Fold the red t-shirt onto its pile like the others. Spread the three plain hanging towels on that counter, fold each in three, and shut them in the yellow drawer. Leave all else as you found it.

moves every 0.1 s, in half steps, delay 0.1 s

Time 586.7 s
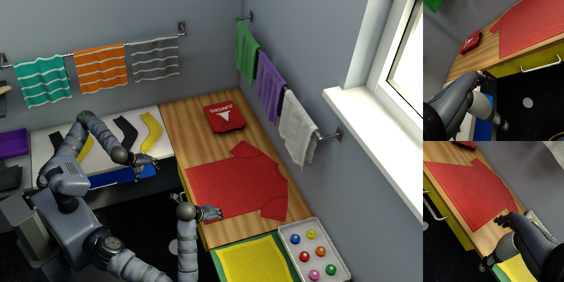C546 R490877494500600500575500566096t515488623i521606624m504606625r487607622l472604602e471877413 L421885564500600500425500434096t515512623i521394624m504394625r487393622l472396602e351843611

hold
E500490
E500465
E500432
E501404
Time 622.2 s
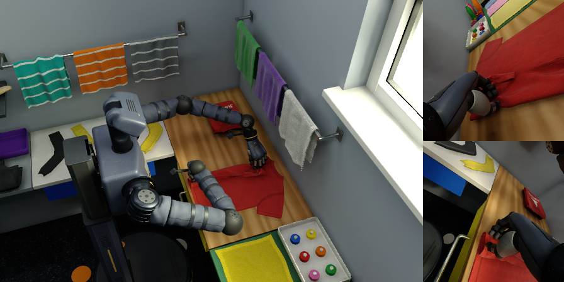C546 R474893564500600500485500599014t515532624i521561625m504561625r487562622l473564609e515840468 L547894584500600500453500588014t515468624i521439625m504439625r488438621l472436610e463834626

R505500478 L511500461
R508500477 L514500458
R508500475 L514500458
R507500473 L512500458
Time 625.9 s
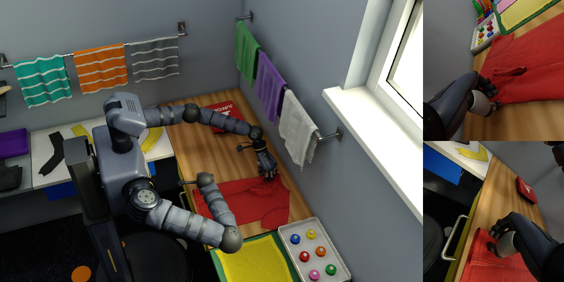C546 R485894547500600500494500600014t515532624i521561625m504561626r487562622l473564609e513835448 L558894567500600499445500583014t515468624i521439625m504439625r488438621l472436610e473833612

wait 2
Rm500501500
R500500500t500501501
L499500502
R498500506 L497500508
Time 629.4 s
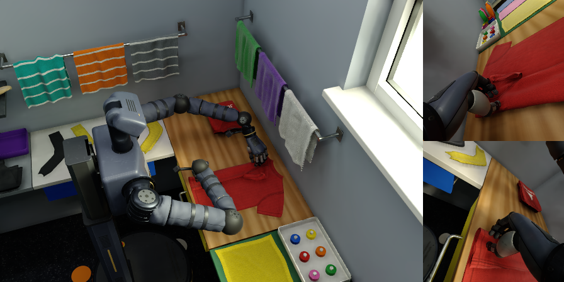C546 R479895567500600500495500600014t515532624i521561625m504561625r487562622l473564609e514840469 L548890584506599491446511583014t515468624i521439625m504439625r488438621l472436610e459835630

L489508469489500494500
L496514486493500496500
L499518496
Rt500499501 L499518497496500499500
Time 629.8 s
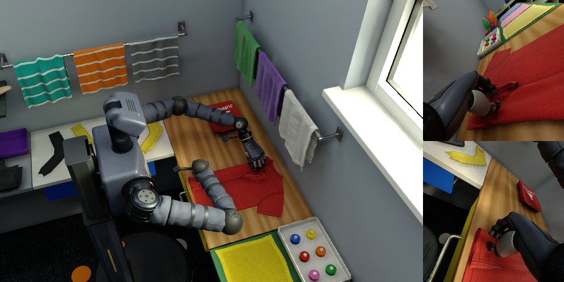C546 R479895567500600500495500600014t515532624i521561625m504561625r487562622l473564609e514840469 L546892578511598484446519582014t515468624i521439625m504439625r488438621l472436610e456839631

L499510497
L500502500
hold
R500500500
Lt500504500i500496500m500496500r500496500l500496500
Rt500500499 L501500498504500501500t500515500i500487500m500487500r500489500l500488500
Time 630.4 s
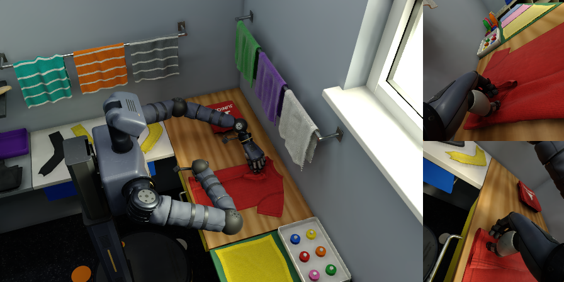C546 R479895567500600500495500600014t515532625i521561625m504561625r487562622l473564609e514840469 L546894578511598483446521582014t515468624i521439625m504439625r488438621l472436610e456841631

L504500495506500502500t500526499i500480500m500482500r500483500l499484500
L504500493505500504500t501535498i500476500m500479500r500478501l500480500e513486494
L504502493505500504500t501540495i500475500m500476500r500474500l499476496
L504504495507498504500t501539492i500480500m500476500r500476500l501481494
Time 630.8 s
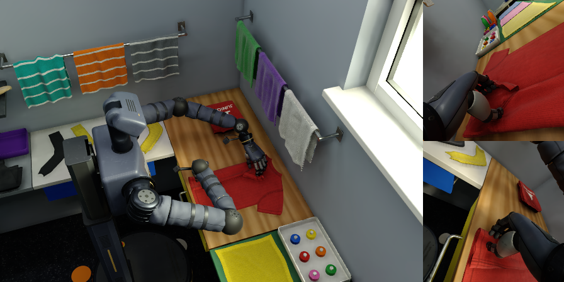C546 R479894567500600500495500600014t515532624i521561625m504561625r487562622l473564609e514840470 L547893577510599486446517583056t515490624i521418626m504420626r488420622l471417610e458839630

L504506495507498504500t501528491l502490496
L504502495505500504500t501514493i500494499r500493499l501493497
L503500492t500504497
L503498492504500501500t499490505
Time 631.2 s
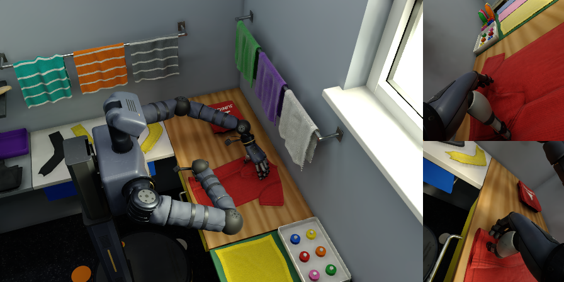C546 R479895567500600500495500600014t515532624i521561625m504561625r487562622l473564609e514840469 L548894576506599491445511583096t517527616i521397625m504396626r488396622l473399604e460837628

L504500495t499483508
L506500496502500501500t499485507
L504500493502500501500l500501501
L503500492502500501500t500494502
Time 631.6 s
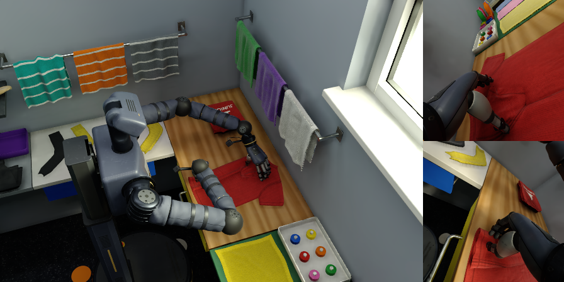C546 R479894567500600500495500600014t515532624i521561625m504561625r487562622l473564609e514840470 L549894575505600493445509583096t515515622i521396625m504396626r488395621l472397603e462836626

L503500492501500503500t500495502l499500500
L504500495501500503500l500499500
L504500495502500501500t500497501
L504500493502500501500
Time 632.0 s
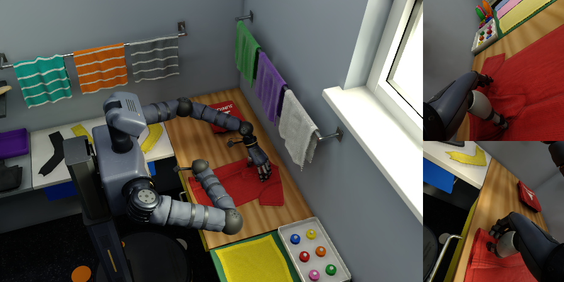C546 R479894567500600500495500600014t515532624i521561625m504561625r487562622l473564609e514840470 L549894573504600494445507583096t515510624i521396625m504396626r488395621l472398604e463836625

L504500493
L504500495502500501500
L504500495
L504500495t499500500
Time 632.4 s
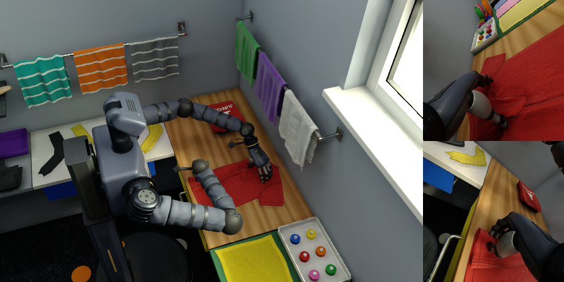C546 R479895567500600500495500600014t515532624i521561625m504561625r487562622l473564609e514840470 L550894572503600496445506583096t515509624i521396625m504396626r488395621l472397603e465835623

L504500495t500501500
L503500492502500501500
L503500492
L504500495
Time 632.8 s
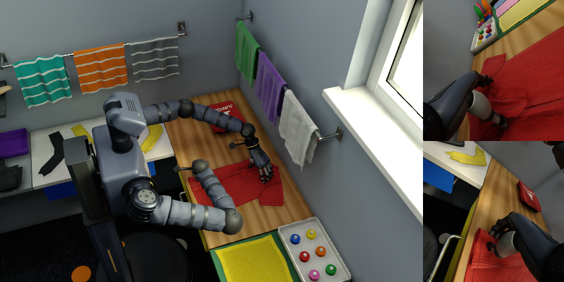C546 R479895567500600500495500600014t515532624i521561625m504561625r487562622l473564609e514840469 L551894571503600496445505583096t515510624i521396625m504396626r488395621l472397603e466835622

L504500495
L504500495
L504500495502500501500
L504500495
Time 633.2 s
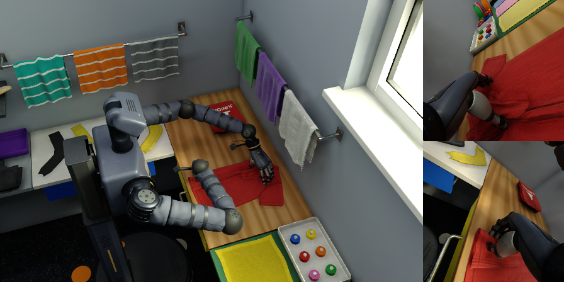C546 R479895567500600500495500600014t515532624i521561625m504561625r487562622l473564609e514840469 L552894570503600497445504583096t515510624i521396625m504396626r488395621l472397603e467835621

L504500495
L501500496
hold
hold
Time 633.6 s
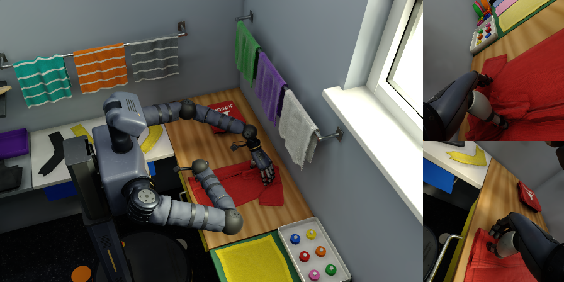C546 R479895567500600500495500600014t515532624i521561625m504561625r487562622l473564609e514840470 L552894569502600498445503583096t515510624i521396625m504396626r488395621l472397603e468835619

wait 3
R500496500t500496500i500504500m500504500r500504500l500504500 L500496500t500491501i500506501m500506500r500508500l500503502
R500492500 L500492500t500486501i500512501m500511500r500513500l500507504
R501490498 L500490500t500487500i500509500m500511500r500513500
R501488498 L498490499t500490500i500506499m500511500r500513500l501509504
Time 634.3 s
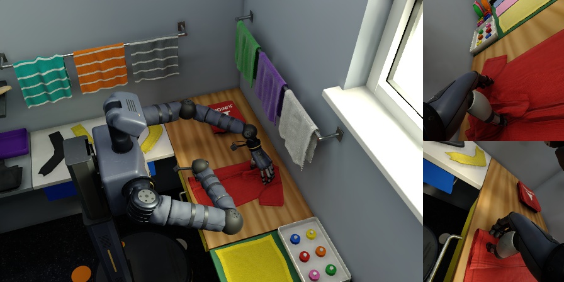C546 R479894567500600500495500600020t515529624i521564625m504564625r487565622l473567609e515839470 L552893569503600498445503583084t515502625i521404627m504402626r488403621l472400605e468834620

R501486498 L498488499t500489500i500507499m500512500r500513500l501510503
R503484497 L498486499t500486500i500509500m500512500r500512500l500511502
R504484495 L498484499t500488500i500510500m500512500r500512500l500512501
R502482494 L497482501t500490500i500510500m500512500r500512500l500512500
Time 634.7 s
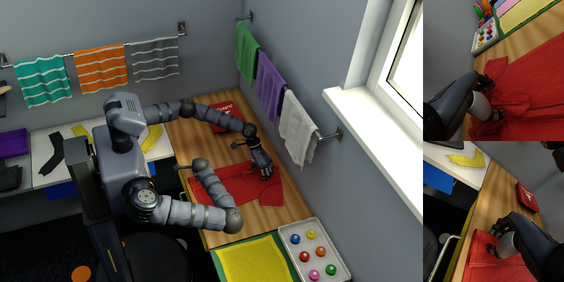C546 R480891566500600500495500600022t515528624i521565625m504565625r487566622l473568609e515838469 L552891569503600498445503583056t515487625i521415626m504417626r488420621l473413609e467833621

R502480494 L497480501t500491500i500511500m500513500r500511500l500511500e499482508
R504480493 L496480501t500491500i500513500m500506500r500505500l500511500
R508480488500504500500 L493478502499496502500t500497500i500507500m500505500r500503500l500504500
R511478485500508500500 L491478503499490502500i500504499m500501499r500502500l500505500
